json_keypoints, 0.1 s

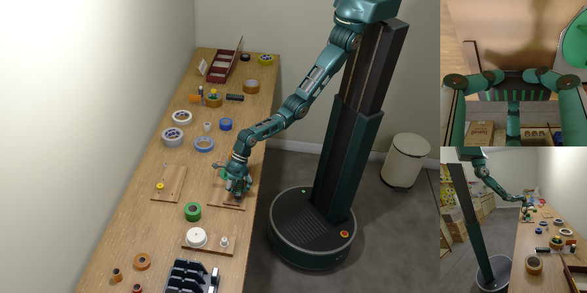R 624 87 51, -4 3 -100, -94 -34 3, 36, tips 0 -24 150, 20 12 150, -27 16 152. Base. Camera 1255 1050 1290, -37 -66 -66, -87 49 1
{"arm": {"points": [629.4, 83.7, 170.4, 650.7, 97.0, 49.7, 598.0, 77.9, 51.3], "thumb": [0.0, -23.9, 150.3], "index": [20.4, 11.8, 150.3], "middle": [-27.4, 15.8, 152.5]}, "base": [0.0, 0.0, 0.000]}

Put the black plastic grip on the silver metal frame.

{"arm": {"points": [630.1, 83.5, 161.1, 643.8, 95.1, 40.7, 605.3, 80.9, 41.9], "thumb": [0.0, -17.9, 148.0], "index": [11.3, 7.3, 146.5], "middle": [-10.4, 5.8, 145.5]}}
